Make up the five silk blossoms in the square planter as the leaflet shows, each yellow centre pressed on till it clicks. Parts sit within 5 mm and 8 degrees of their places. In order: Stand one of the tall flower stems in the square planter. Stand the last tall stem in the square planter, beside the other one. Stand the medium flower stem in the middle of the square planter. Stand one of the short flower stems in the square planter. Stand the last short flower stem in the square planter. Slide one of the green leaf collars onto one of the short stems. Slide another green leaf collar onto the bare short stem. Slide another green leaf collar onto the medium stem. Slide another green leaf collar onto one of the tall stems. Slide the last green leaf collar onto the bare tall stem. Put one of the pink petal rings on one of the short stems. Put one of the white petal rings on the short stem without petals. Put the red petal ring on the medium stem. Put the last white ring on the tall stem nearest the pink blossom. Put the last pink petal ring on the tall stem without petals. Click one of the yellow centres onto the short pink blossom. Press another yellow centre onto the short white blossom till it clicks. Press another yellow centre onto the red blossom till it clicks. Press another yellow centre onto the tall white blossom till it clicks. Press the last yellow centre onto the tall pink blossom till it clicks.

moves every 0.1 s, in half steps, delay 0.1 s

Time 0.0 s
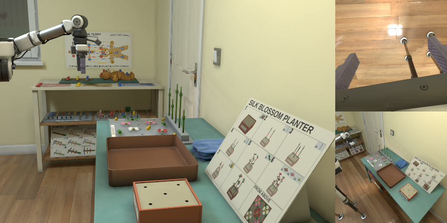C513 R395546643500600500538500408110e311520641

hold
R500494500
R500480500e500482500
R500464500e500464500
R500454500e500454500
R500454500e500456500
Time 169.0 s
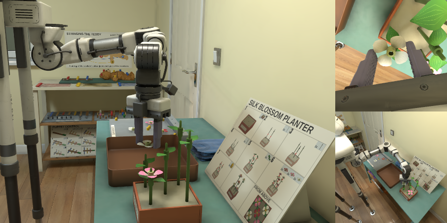C513 R488572456500600500583500445047e483505546

R494518480
R496514488
R497510495
R499508498
R500510500
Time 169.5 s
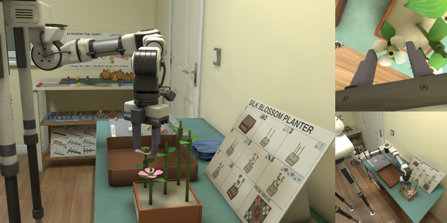C513 R487576452500600500583500445047e483507542

R500512500
hold
hold
hold
R500504500
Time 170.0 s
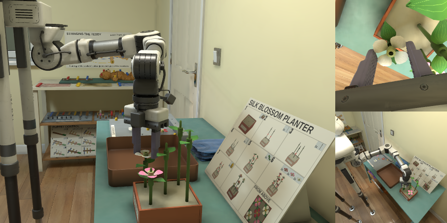C513 R487578452500600500583500445047e483508542

R500512500
R500516500
R500516500500500500514
R500514500500500500508
R500510500
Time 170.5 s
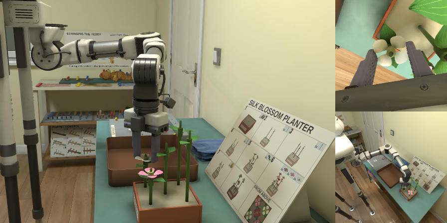C513 R487581452500600500583500445047e483509542

hold
hold
hold
hold
hold
hold
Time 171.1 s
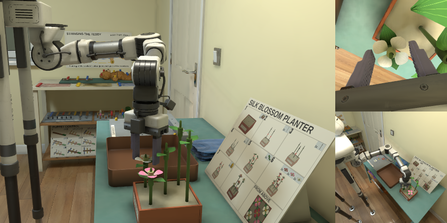C513 R487582452500600500583500445055e483510542

R500480500
R501462502
R498462513500498500500
R493474531500496500500
R487486561500492500500
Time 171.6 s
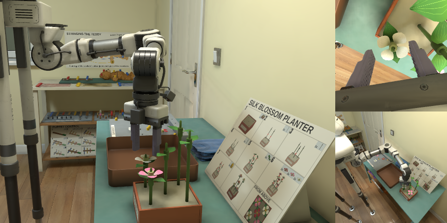C513 R486575454500600500584500446055e483507543

R482496586500490500500e494494584
R478502601501488502500e489500600
R479508608501486502500
R481510611501484502500
R480512614500486500500
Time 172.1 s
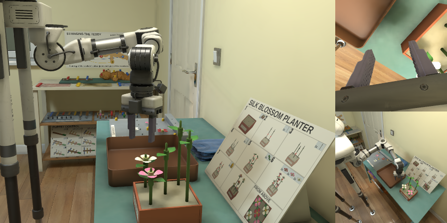C513 R482575479500600500589500455055e480505566

R482514613500486500500
R484516612501486502500
R484518612501486502500
R487518613501486502500
R488518612501484502500
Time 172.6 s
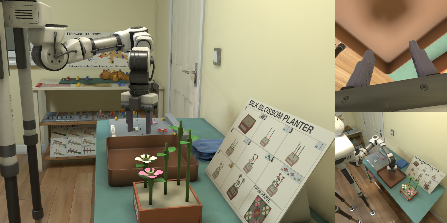C513 R477579509500600499595500467055e468504595

R490518611503484501500
R491518613502486499500
R493518612500486500500
R495520611501486502500
R497522612501486502500
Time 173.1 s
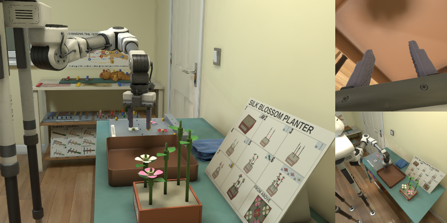C513 R475584540500600499598500481055e444504620

R500520613502486499500
R502520612502486499500
R506522612500486500500e414510529
R508524611500486500500e422514523
R513524611500486500500e432512517
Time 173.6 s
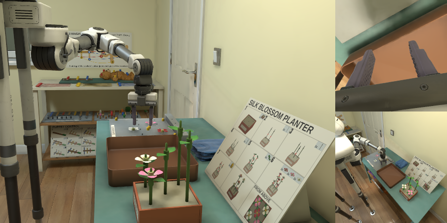C513 R476590570500600499600500494055e418505632

R517524611503486501500e446508513
R522524608502486499500e459512508
R526524606502486499500e471516506
R534524604500484500500
R541526600500484500500
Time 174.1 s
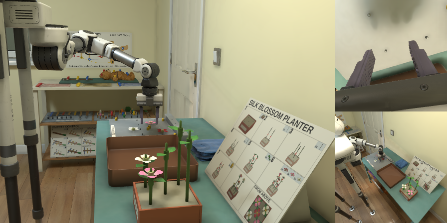C513 R482597599500600499600500507055e404509636

R548526592502488499500
R552524579502490499500
R545516556
R531510533502498499500
R517506516
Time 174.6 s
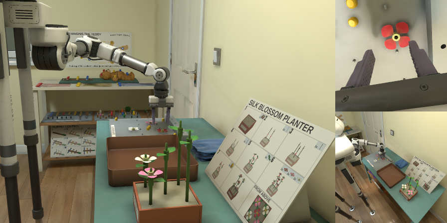C513 R493603620500600499599501517055e409515636

R507502505
R503500501
hold
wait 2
R500508500
R500516500500502500500
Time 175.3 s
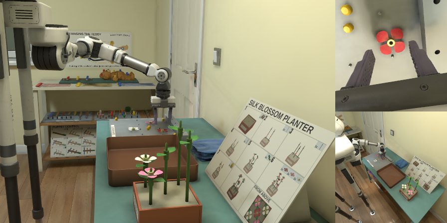C513 R495603621500600500599500517055e411516635

R502524499
R502530499500502500500
R500530500
R500526500
R500518500
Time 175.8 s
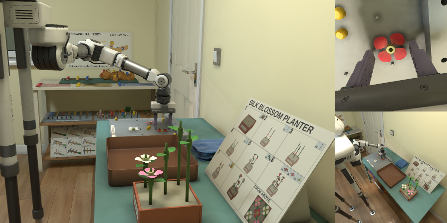C513 R495610621500600500599500515055e412519635

R500512500500500500487
R500506500
R500504500
hold
hold
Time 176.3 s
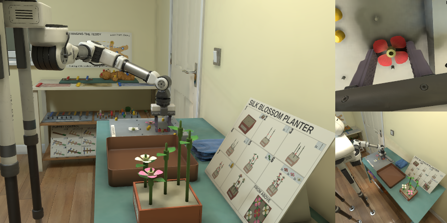C513 R495613621500600500599500515047e412521635

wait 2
R500490500
R499476498
R501458493
R501450488
R500454487
R501468488
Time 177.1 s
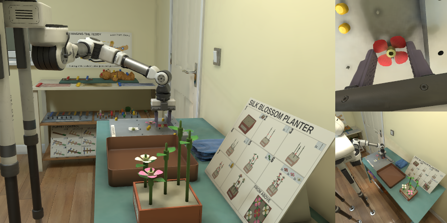C513 R495605620500600500599500515047e411516635

R501484493
R501494497
hold
hold
R500492482500502500500
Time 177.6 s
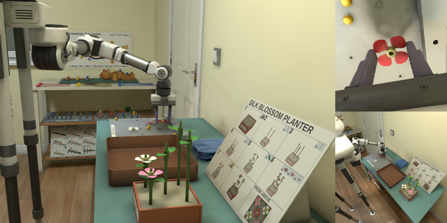C513 R495600618500600500599500515047e411513635

R500482462500506500500
R500470439500508500500
R497462420500510500500
R497458407500512500500
R496458401500514500500
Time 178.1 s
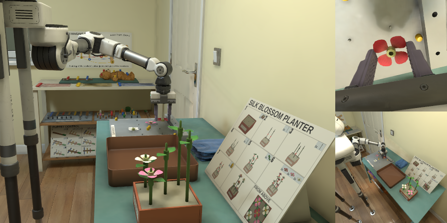C513 R495594606500600500600500510047e413509634

R493458400499514503500e533484490
R493460400499512503500e535484489
R492460398500512500500
R491462396500514500500
R492462398498514501500
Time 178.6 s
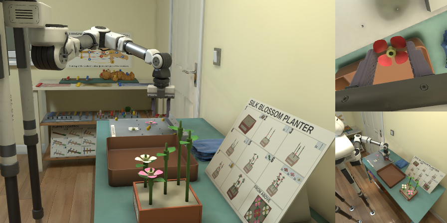C513 R493583579500600501600500497047e422503631

R494462397498512501500
R493464395500512500500
R493466395500514500500
R491466396498514501500
R492466398498512501500
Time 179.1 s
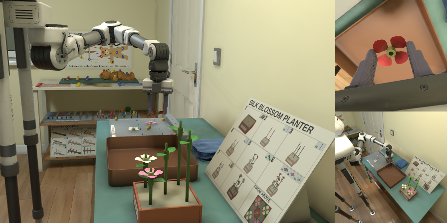C513 R491573551500600501599500485047e438497622

R494468397500512500500
R495468395500514500500
R496470394500514500500
R497472395498512501500
R497472395498512501500
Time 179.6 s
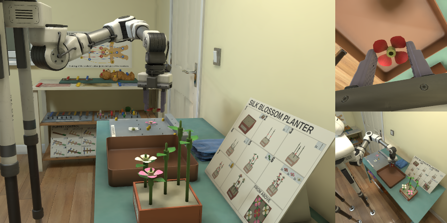C513 R489564523499600501596501473047e457492605

R498472393500514500500
R500476392499514498500
R501478394499512498500
R504480394500512500500
R507482393500514500500
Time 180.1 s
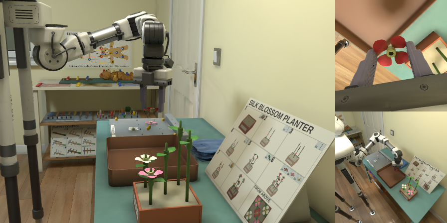C513 R489557494499600501592501461047e471490581

R512486392498514501500
R514490393497512499500
R521496394499512498500
R529502399499512498500
R535512412499512498500
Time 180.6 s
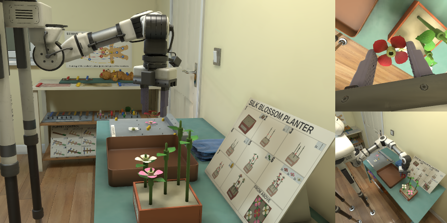C513 R492554465499600501587502451047e479491553

R539520428499510498500
R537522449
R528518472
R517512489
R507504496
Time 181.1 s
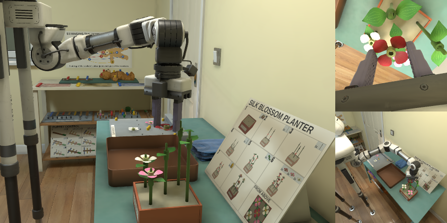C513 R501558448499600501583501445047e480497535

hold
R502500499
hold
hold
R498508496
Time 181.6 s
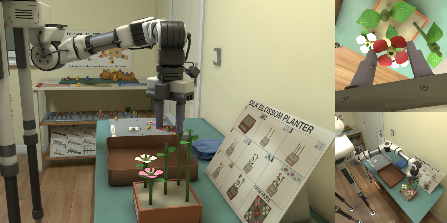C513 R502559447500600501583501445047e480497534

R497516490
R494520485
R494522485
R497518490
R500512496
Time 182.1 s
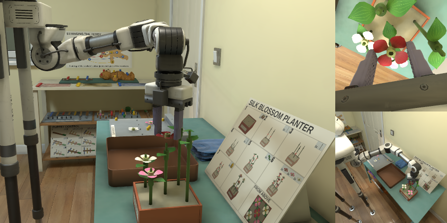C513 R501563444499600501583501445047e480500531

R499508498
R499508498
R500510500
R500512500
hold
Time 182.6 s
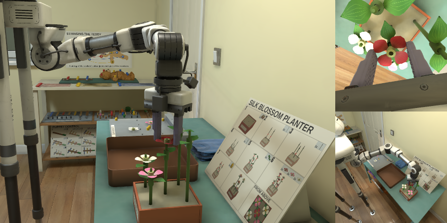C513 R501565444500600501583501445047e480501531

hold
hold
R500506500
R500512500
R500516500
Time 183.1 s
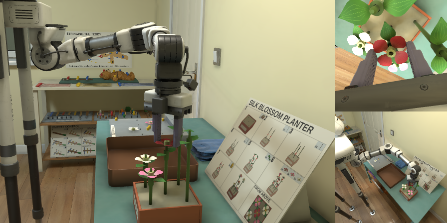C513 R501567444500600501583501445047e480502531

R500516500500502500514
R500512500500502500508
R500508500500500500500
hold
hold
